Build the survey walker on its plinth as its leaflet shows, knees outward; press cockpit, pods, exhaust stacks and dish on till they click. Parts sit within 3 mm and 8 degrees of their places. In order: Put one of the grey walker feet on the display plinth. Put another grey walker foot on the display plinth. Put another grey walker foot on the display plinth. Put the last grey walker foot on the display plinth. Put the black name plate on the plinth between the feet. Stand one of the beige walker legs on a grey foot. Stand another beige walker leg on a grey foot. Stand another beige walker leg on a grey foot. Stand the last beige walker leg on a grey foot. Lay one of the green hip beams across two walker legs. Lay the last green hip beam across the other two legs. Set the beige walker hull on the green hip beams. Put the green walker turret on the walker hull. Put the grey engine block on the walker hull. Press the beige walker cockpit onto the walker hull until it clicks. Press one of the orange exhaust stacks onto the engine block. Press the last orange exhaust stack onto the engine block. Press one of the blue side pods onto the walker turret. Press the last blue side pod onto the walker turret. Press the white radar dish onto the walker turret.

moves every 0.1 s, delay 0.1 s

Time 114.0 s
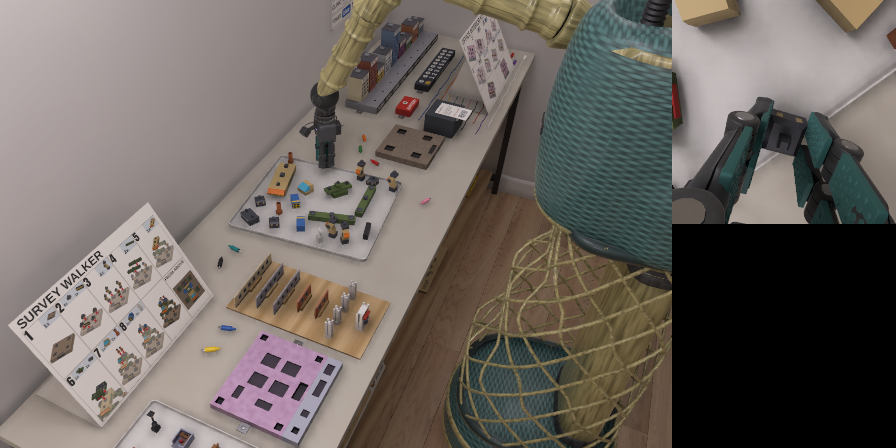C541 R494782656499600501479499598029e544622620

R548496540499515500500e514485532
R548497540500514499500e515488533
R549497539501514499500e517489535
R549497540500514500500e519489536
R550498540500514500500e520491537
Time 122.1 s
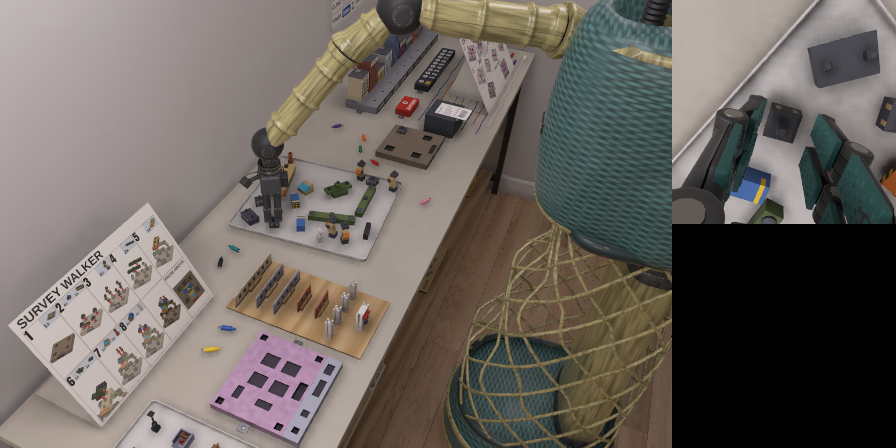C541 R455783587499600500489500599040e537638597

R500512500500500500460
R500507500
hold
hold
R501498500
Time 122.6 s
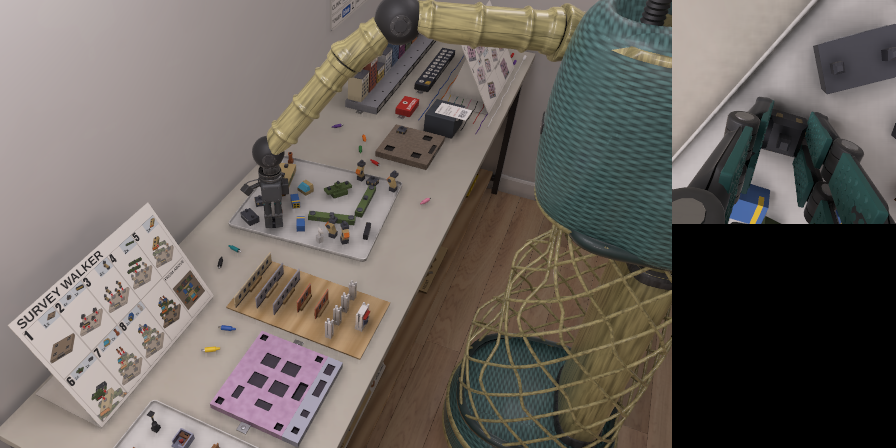C541 R455789587500600500489500599029e537644597

R500488500
R500475500
R503458502500501500500
R510450508
R523457521500503499500
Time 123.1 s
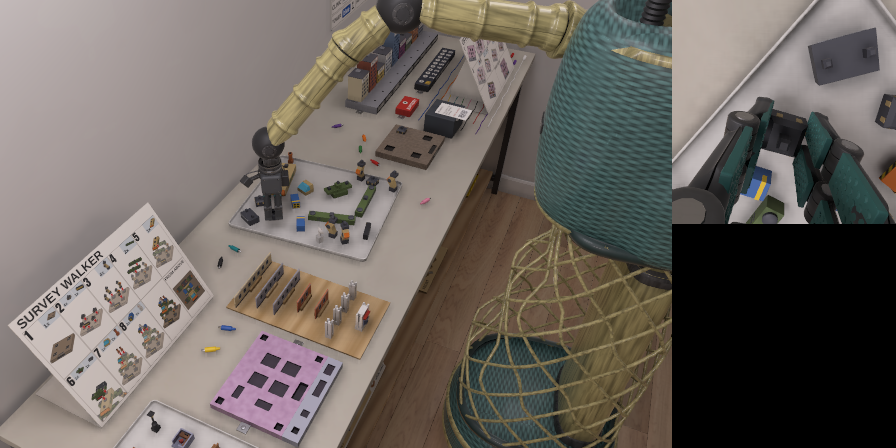C541 R455779588499600500489500599029e538634597

R536472532500505499500
R543485539499506499500
R546494541499506499500
R547500542500506499500
R547501542501506499500
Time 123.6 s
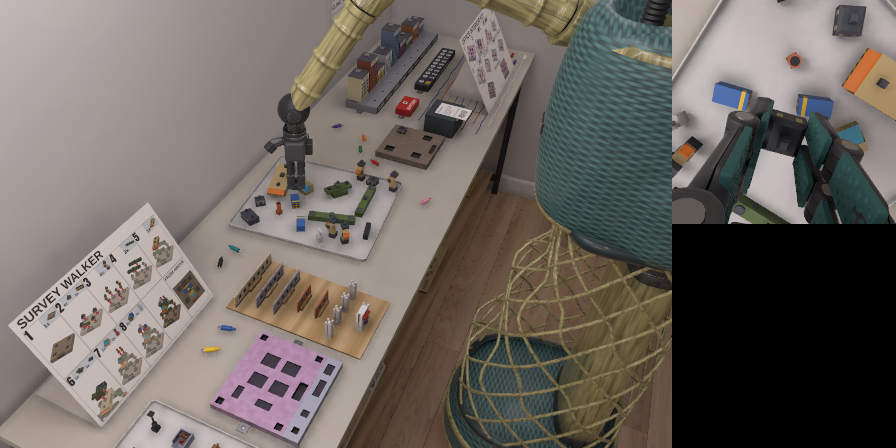C541 R474765604499600499498501600029e546610607

R547501541500506499500
R547502541500506499500
R547502542500506499500
R546502542500506500500
R547502541500506500500
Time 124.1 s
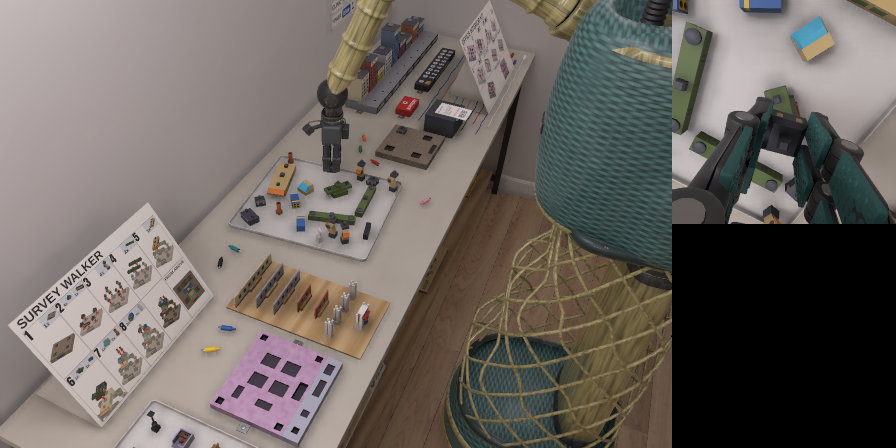C541 R500766627499600500509500600029e553600622

R547501541501506499500
R546501541501506499500
R546502540500506499500
R546502541500506500500
R547502541500506500500
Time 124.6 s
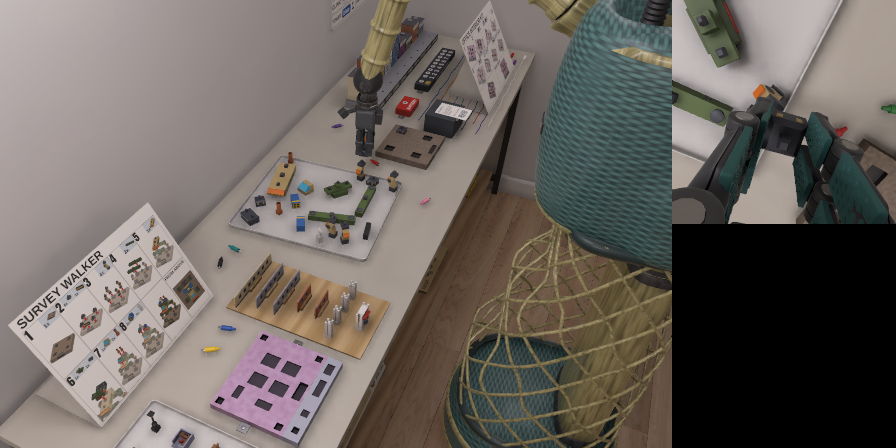C541 R525767649499600500521500598029e562595640

R547502540500506499500
R546502540501506499500
R545501541501506500500
R546501541500506500500
R547503541500506500500
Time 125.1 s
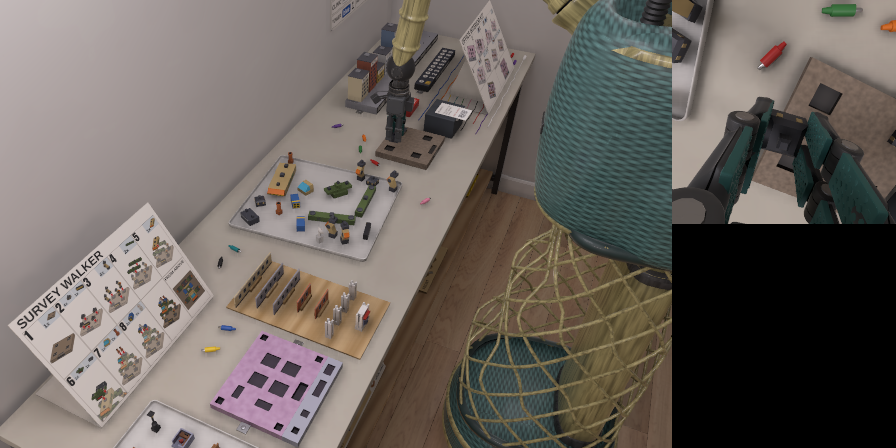C541 R553768674499600500533500594029e579593665

R547506541500506499500
R544511539501506499500
R541517536501506500500
R530524526501504500500
R518527516500502500500
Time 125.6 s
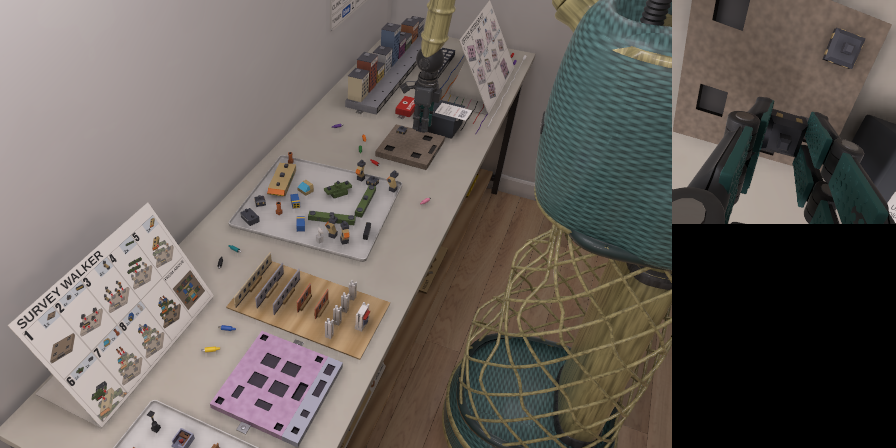C541 R577774695499600500543500590029e593600684

R508522507
R502513501
R500505498
hold
hold
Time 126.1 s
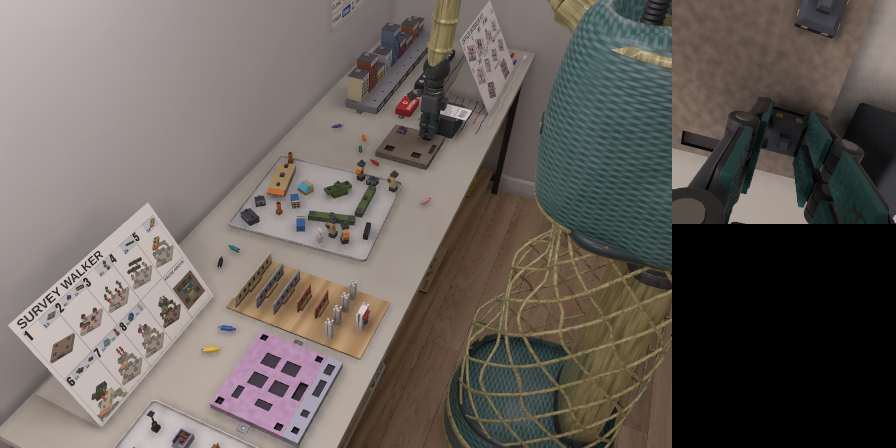C541 R581783698499600500544500590029e593606687

R500500500
hold
hold
R500499498
R499499498
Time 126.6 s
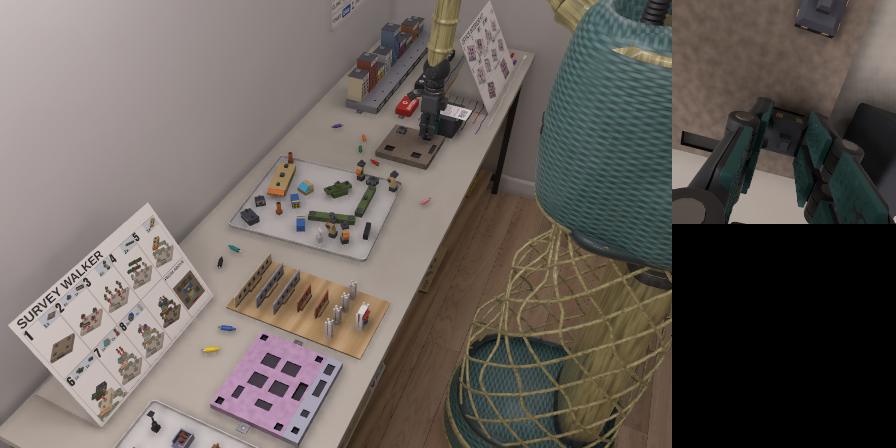C541 R581783698499600500544500590029e593606687

hold
hold
hold
R500501499
R500503500
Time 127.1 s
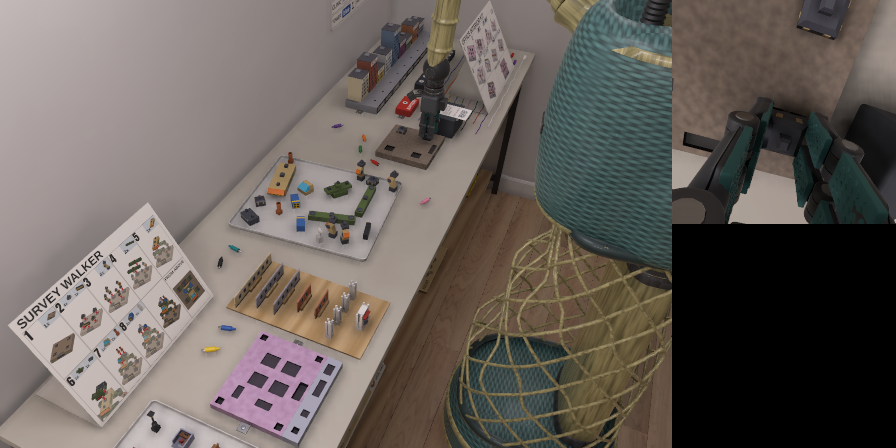C541 R580783697499600500544500590029e592606687

R500505500
R500506500
R500506499
R500506499
R499504499
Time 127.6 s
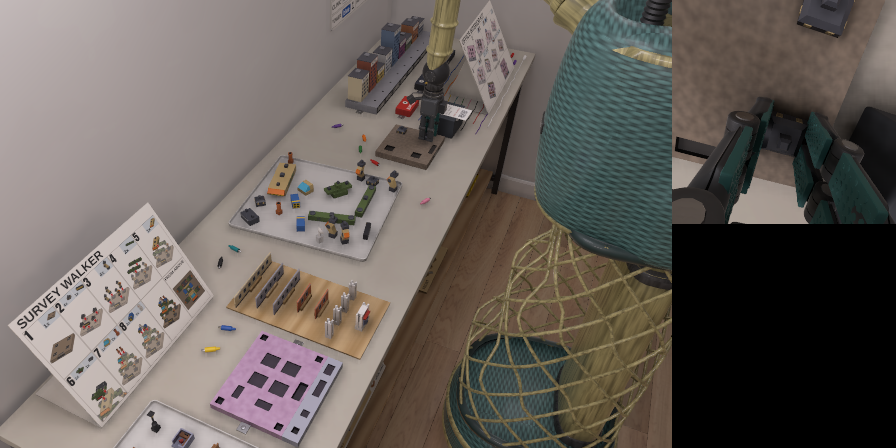C541 R580786698499600500544500590029e591609688

R499503499500500500500
hold
hold
R500502499
R500501499500500500511
hold
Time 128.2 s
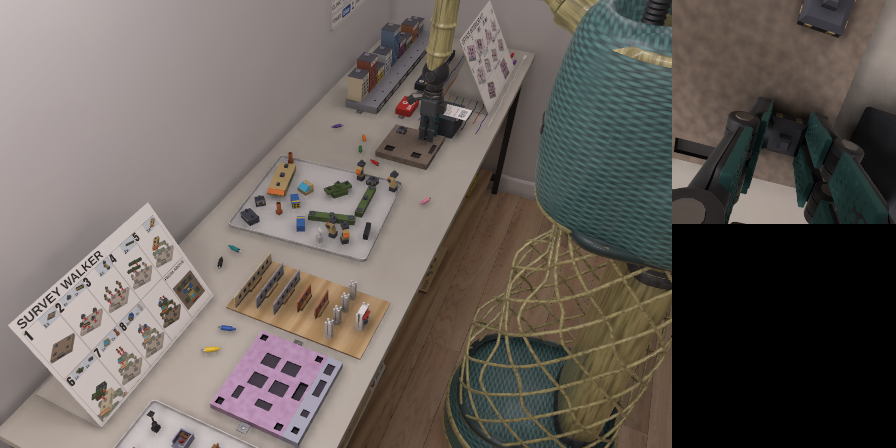C541 R580786698500600500544500590029e591609687

R499500500
hold
R500497500
R498487498500501500500
R493477495500502500500
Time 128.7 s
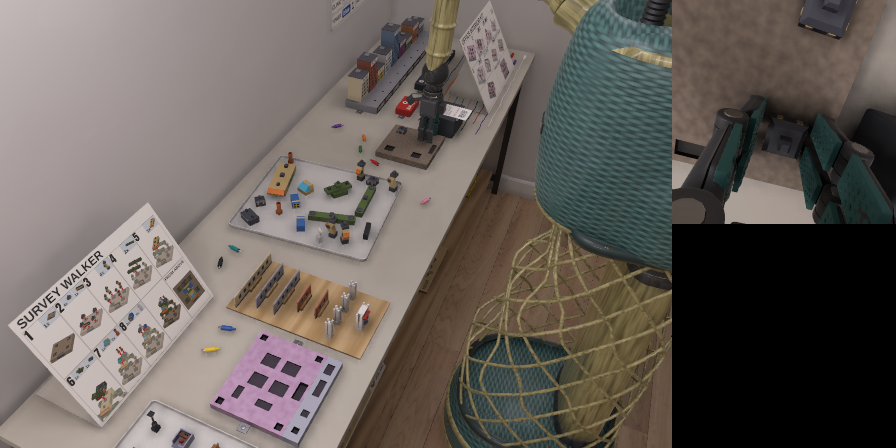C541 R580786697500600500544500590040e591607687

R478472485500504500500
R463474474500506500500
R451483468500508500500
R446494466500509499500
R446500466500510500500
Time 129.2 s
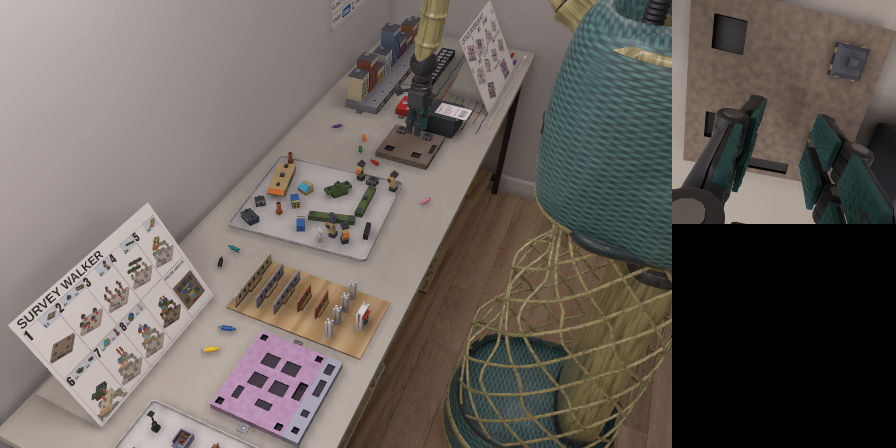C541 R566774688499600500552500585040e584598675

R447502465500510500497
R447502465500509500500
R446503465500509501500
R446503466500510501500
R447503466500510500500
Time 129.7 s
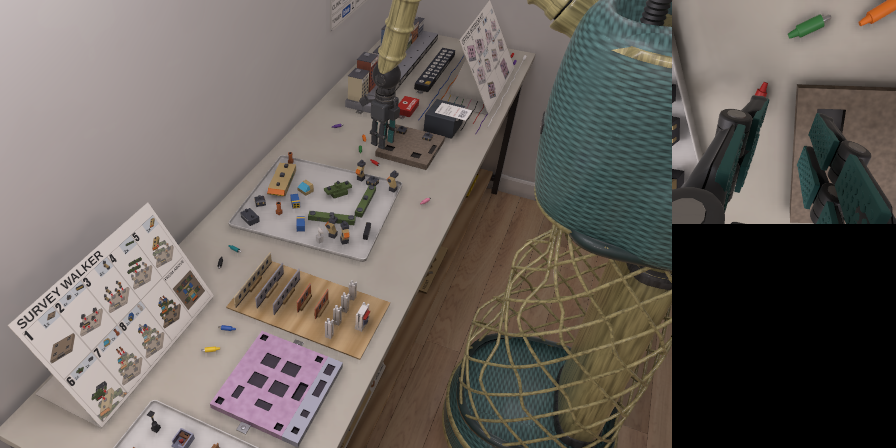C541 R536775669500600500567500574037e564602652

R447502466500509500500
R446502465500509501500
R447503465500509501500e482515465
R447503466500509501500e483518465
R447503467500510501500e483520462
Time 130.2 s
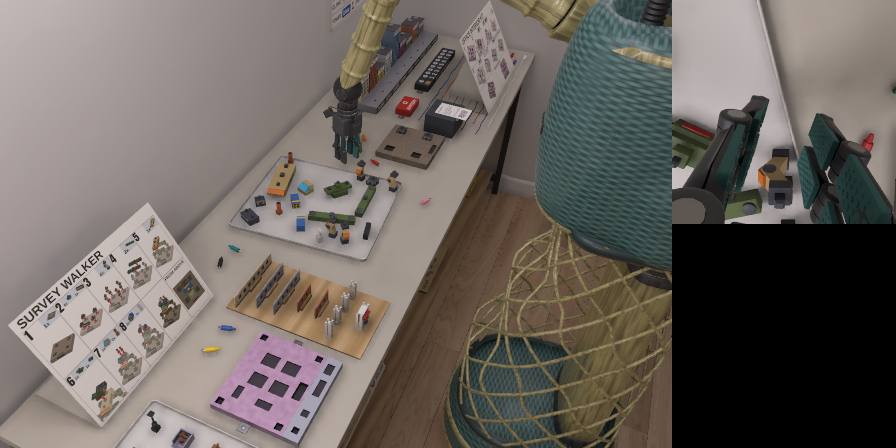C541 R506777651500600500579499561037e551610629

R446502466500510501500e484521461
R447503465500509501500e485525463
R447503466500509501497e486528464
R447503467500509501500
R447503466500509501500
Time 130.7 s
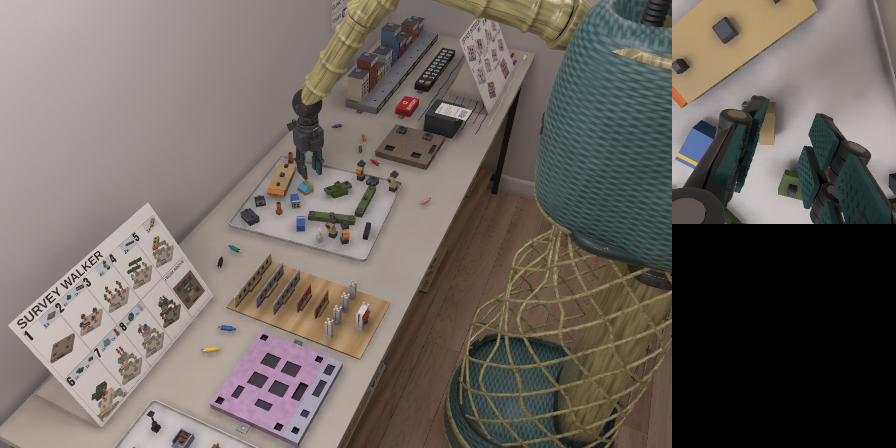C541 R477779632500600500589500546035e542623608

R448503466500509501500e491536477
R450503468500509501500e493537487
R457503473500508501500e495535494
R465503479500506501500e497531501
R476504486500504501500
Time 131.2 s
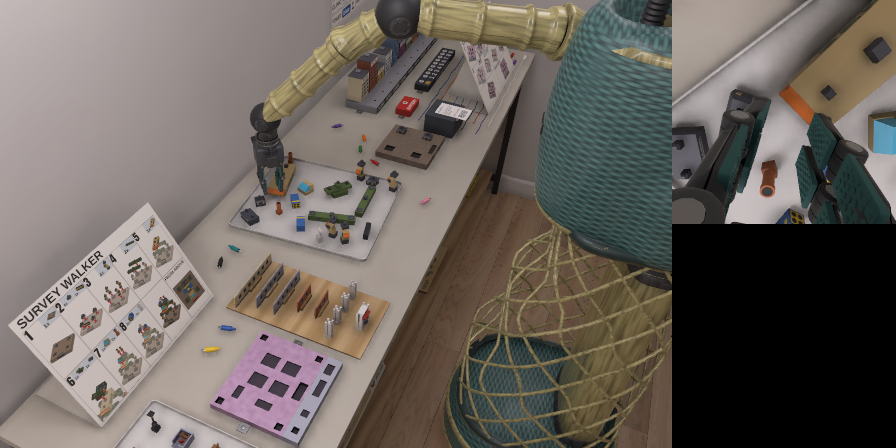C541 R449780615501600500595499530034e537642597

R487504493500503501500
R495503497
hold
R500500501
hold
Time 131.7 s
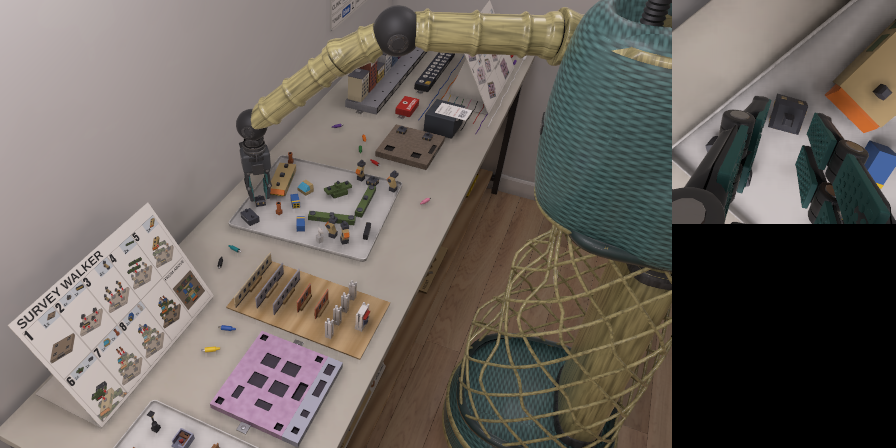C541 R442782610500600500597500525034e536651597

hold
hold
hold
R500500501
hold
hold
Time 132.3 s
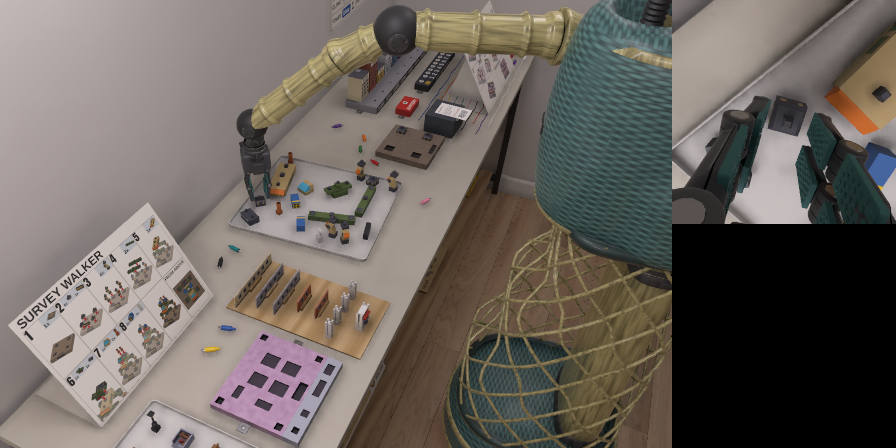C541 R442782611500600500597500526034e536651597

hold
R501507500
R501515500
R501518500
R500514500500500500466
R500507500
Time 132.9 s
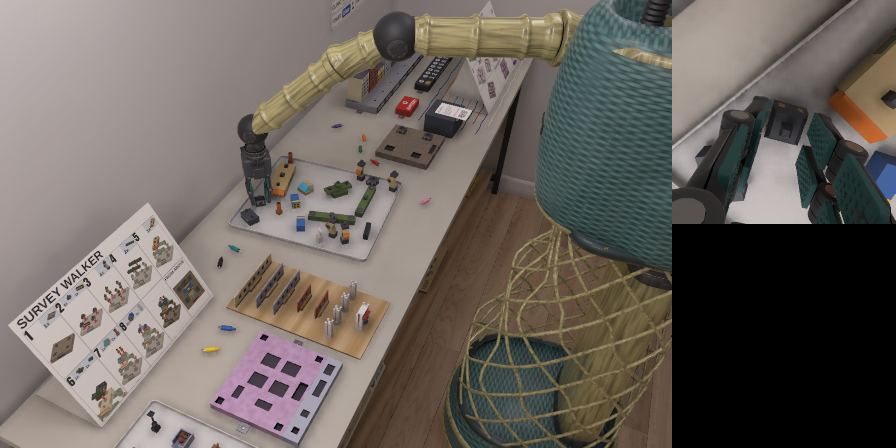C541 R442788611500600500597500526034e536657598

hold
hold
R501499500
R504489501500499500500
R509477504500498500500
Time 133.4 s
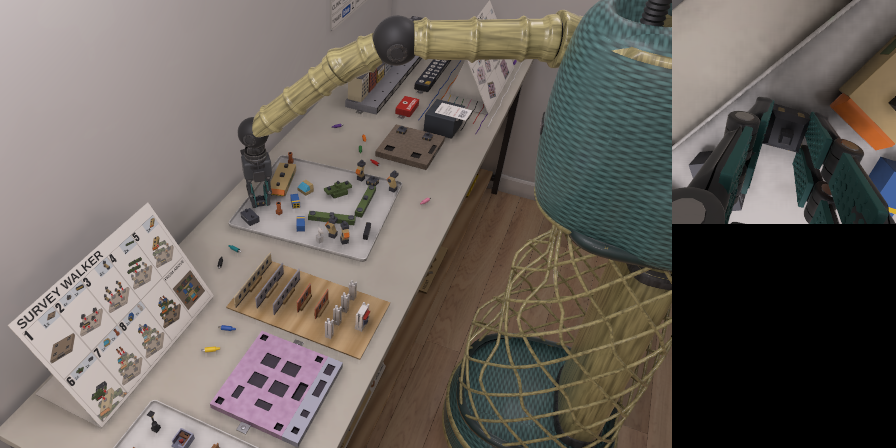C541 R443789611500600500597500526029e536657598

R524469512500495500500
R540469519500492500500
R550475524500491500500
R555483527500490499500
R557490528500489498500
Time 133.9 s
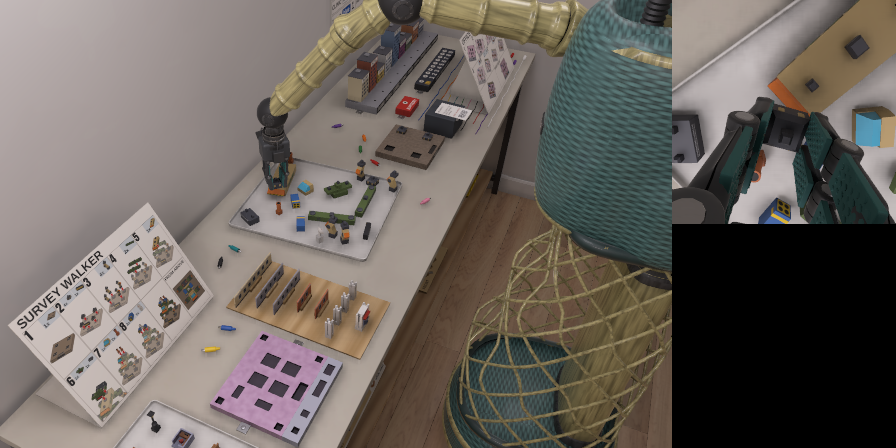C541 R461775620498600500593502538029e541624604

R557492528500489498500
R557493528500489499500
R557493528500489499500
R558493528500489499500
R557493528500489499500
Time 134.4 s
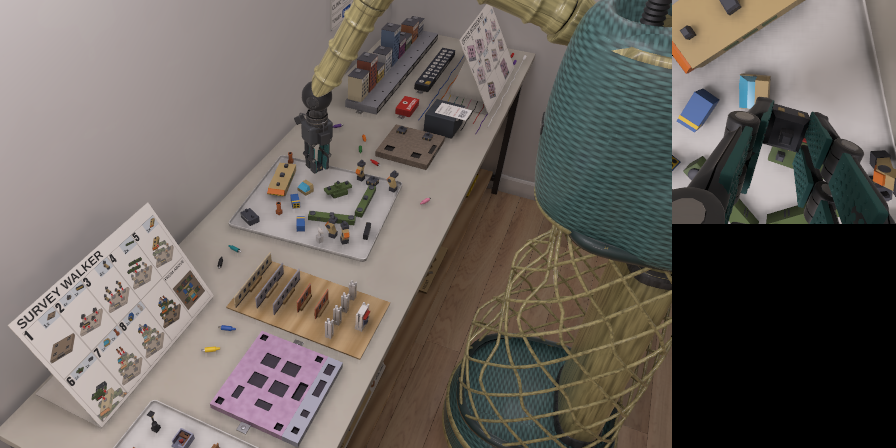C541 R489771633499600500584501554029e548609616

R557492528500489499500
R557492527500489499500
R557493527500489499500
R557493528500489499500
R557493528500489499500
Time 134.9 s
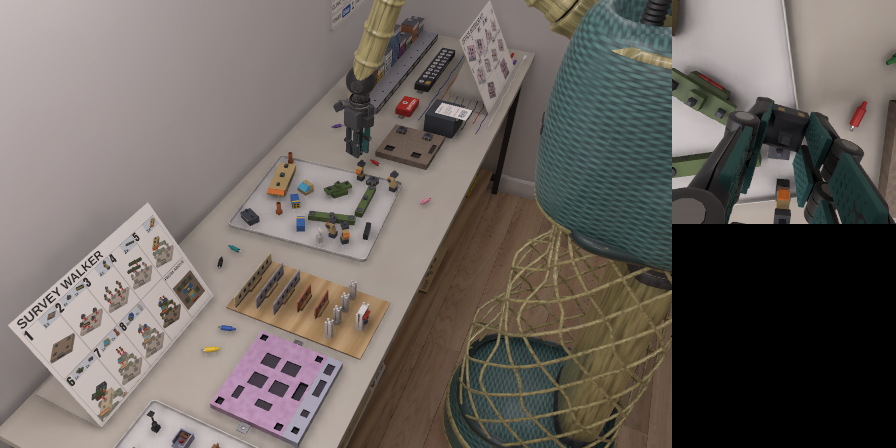C541 R520767648499600500571501571029e559596635

R557493527500489499500
R557494527500489499500
R557496527500489499500
R555503527500489500500
R552513525500490500500
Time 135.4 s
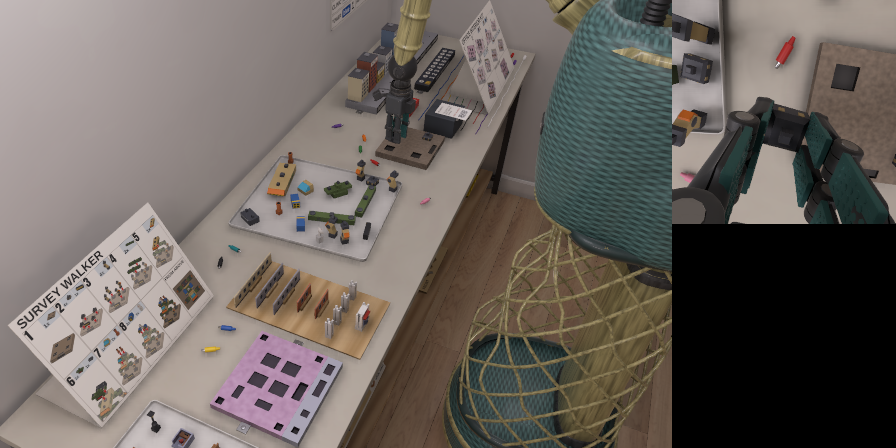C541 R552763663499600500554501584029e574588654

R538529518501493499500
R521541510501496499500
R508537504
R501525501
R500514500
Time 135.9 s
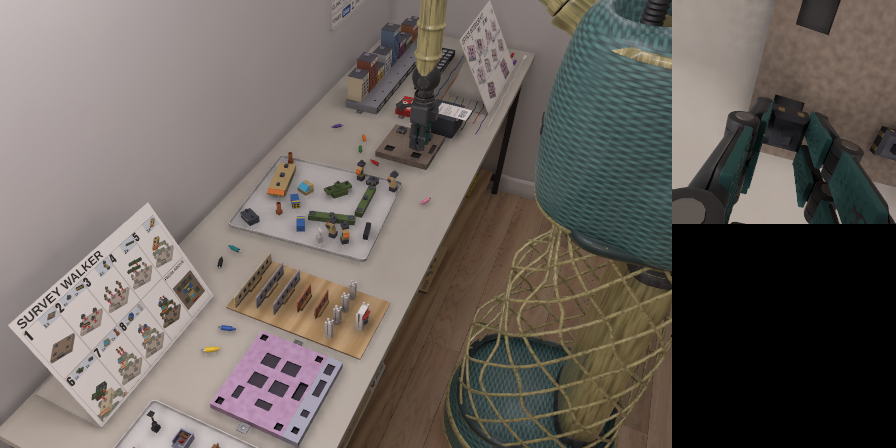C541 R569779671500600500544500590029e575601666

R501507499
R500503499
hold
hold
hold
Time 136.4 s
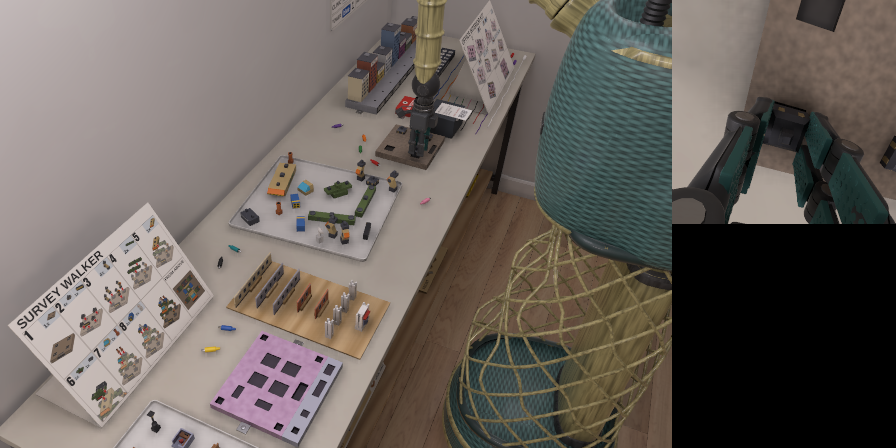C541 R569783671500600500544500590029e573605667

hold
hold
R500500499
R500500498
hold
R500499499
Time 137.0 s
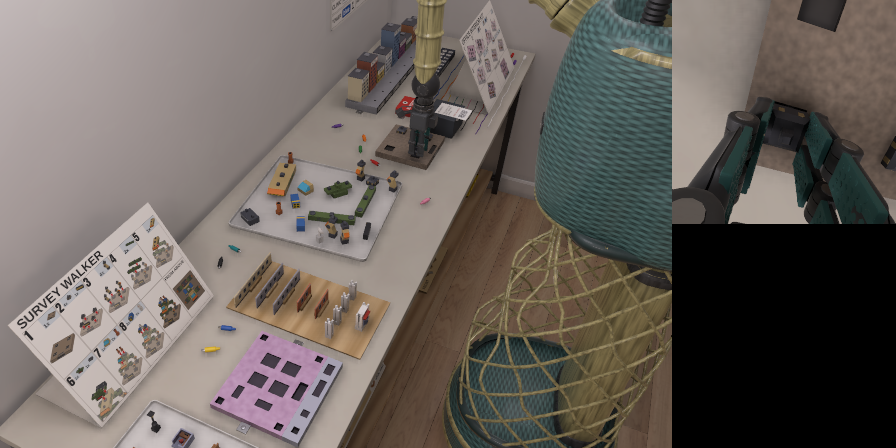C541 R569783671499600500544500590029e572605667

hold
hold
R500501500
R499503500500500499500
R499505500
R500506500
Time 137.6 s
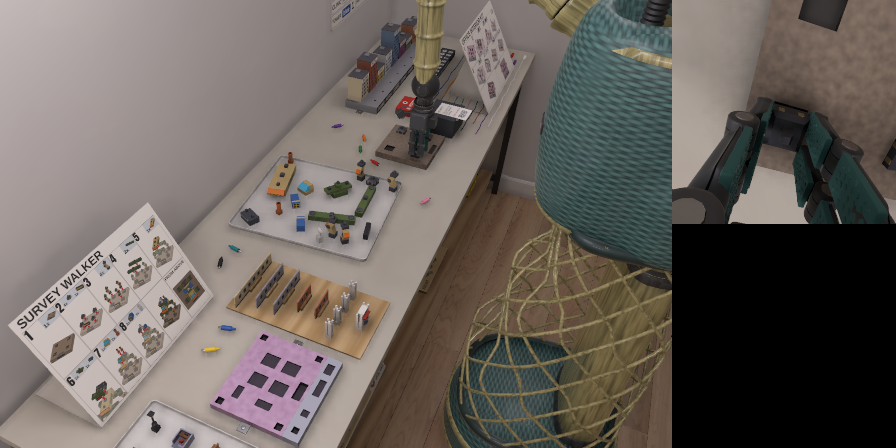C541 R569784671500600500544500590029e572606667

R500506500
R500507499
hold
hold
R500501499
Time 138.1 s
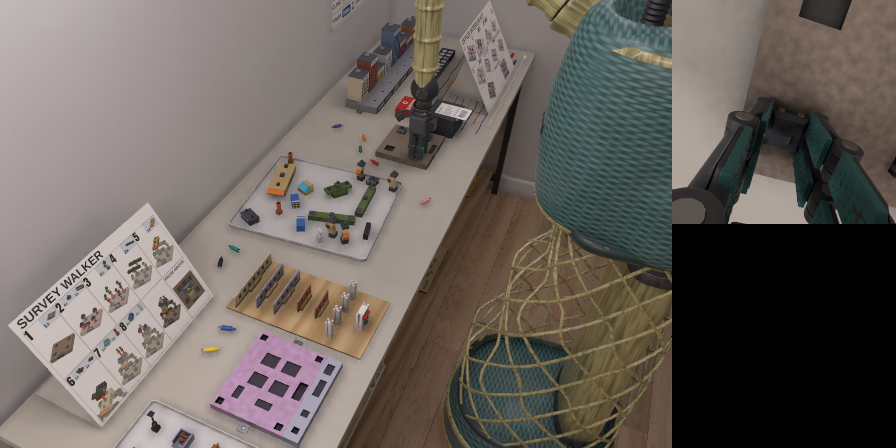C541 R569786671500600500544500590029e571608666

R500501499500500500511
R500500499
hold
hold
R500498500
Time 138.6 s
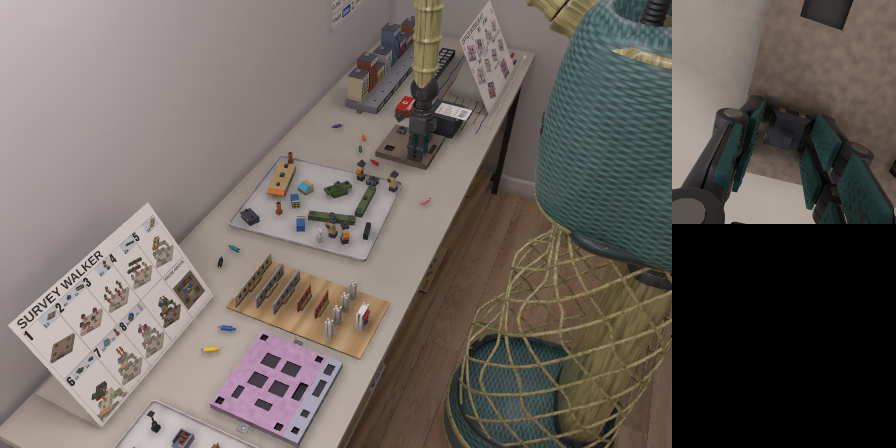C541 R569786671500600500544499590040e570609666

R499489499500502500500
R496479496500505500496
R488475489500515500500
R481476483500526500496
R476483480500532500500
